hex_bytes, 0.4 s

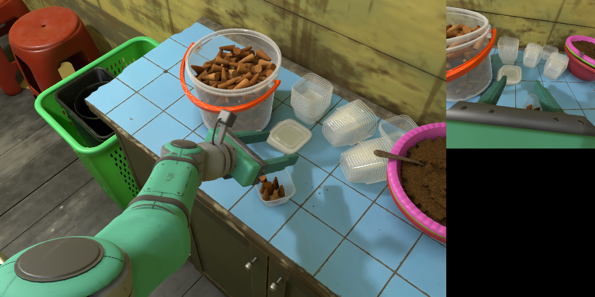R 70 719 560, 65 54 53, 63 0 -77, 77. Camera 793, -5 79 62, 100 7 0

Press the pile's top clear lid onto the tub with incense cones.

84E70194EA0381A6B74B3
